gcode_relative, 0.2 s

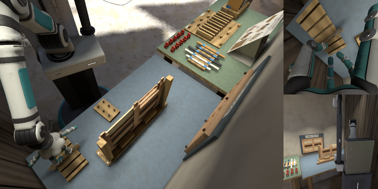R 541 -146 152, 0 1 -100, 93 37 0, 36, tips 0 -26 147, 113 -37 129, 15 21 147, -16 21 147, -113 -37 129. Base. Camera 845 70 934, -46 27 -85, 44 89 5

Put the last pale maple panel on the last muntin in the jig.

G91 G1 X-2.5 Y-11.2 Z-15.3 A0.0 B0.0 C0.0 S35.9
